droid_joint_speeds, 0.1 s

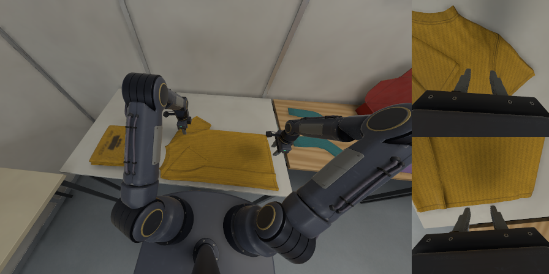R joints 25 37 7 103 -38 37 -81, 454 -345 105, 5 0 -100, 100 0 5, 42. L joints -18 54 -26 87 0 41 -88, 544 185 109, 4 1 -100, 100 0 4, 40. Torso joints 593. Base. Head 6 56. Camera 44 6 794, 55 6 -83, 10 -100 0

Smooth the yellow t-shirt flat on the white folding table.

[-0.09, 0.37, 0.06, -0.60, 0.09, 0.34, -0.07, 0.61, 0.16, 0.55, 0.08, -1.06, 0.08, 0.62, 0.05, 0.64, 0.005, 0.000, 0.000, 0.00, 0.00, 0.00]
